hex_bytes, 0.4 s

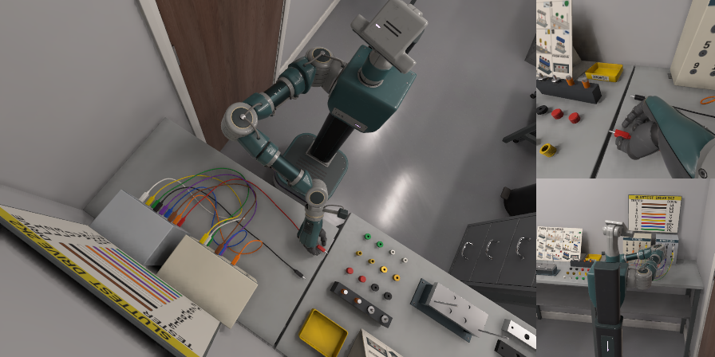R 246 980 53, 48 80 -35, -59 1 -81, 9, tips 15 30 124, 15 64 125, 6 44 74, -10 41 66, -22 39 59. Base. Camera 1003, 6 95 29, 100 -6 0

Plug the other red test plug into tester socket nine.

7C380785D800800800E66800800800800800800800800800800800800800800800800800800
